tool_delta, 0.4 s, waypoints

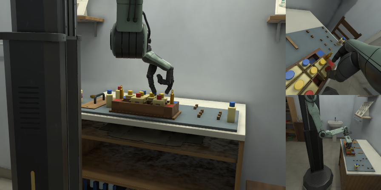R 79 200 1153, 1 100 1, 100 -1 -7, 19, tips 20 30 148, 20 83 149, 8 53 87, -14 49 79. Base. Camera 327, 1 19 98, 100 -3 0

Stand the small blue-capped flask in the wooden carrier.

R485643472500499464501t500500500i500499500m501500502r500500501 B500500500
